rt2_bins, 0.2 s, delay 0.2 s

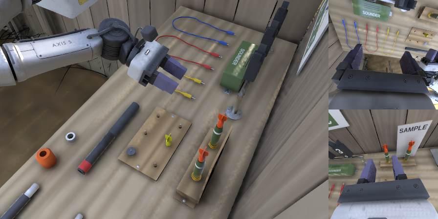R 542 -275 239, 94 8 -33, 8 -100 -1, 42. L 583 14 367, 0 0 -100, 0 -100 0, 94. Base. Camera 718 -657 676, -28 53 -80, 87 50 2

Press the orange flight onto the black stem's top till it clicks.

0 128 128 128 128 128 128 142 128 128 128 128 128 128 0 128 128 128
